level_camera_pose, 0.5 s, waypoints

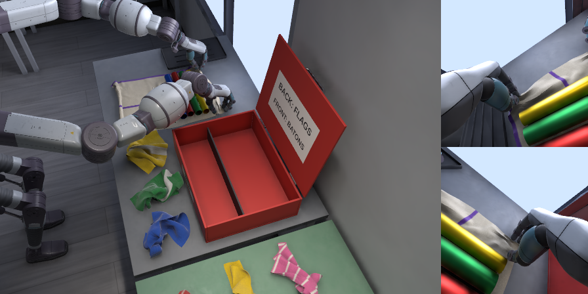R -7 1233 1209, 2 100 1, 89 -3 45, 30, tips 21 33 153, 30 83 155, 5 83 154. L -111 1210 1470, 2 100 1, -95 2 -32, 0, tips 21 -53 151, 29 -68 154, 6 -65 152. Base. Camera 1254, 0 78 63, 100 0 0
R498808552502600501589497545030t500500500i500500500m500500500 L472802618502600501405502468000t500500500i500500500m500500500 B500500500

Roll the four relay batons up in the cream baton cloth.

R498809552502600501589497545025t501504500i500497500m500498500 Lt503477490i500518493m501506497
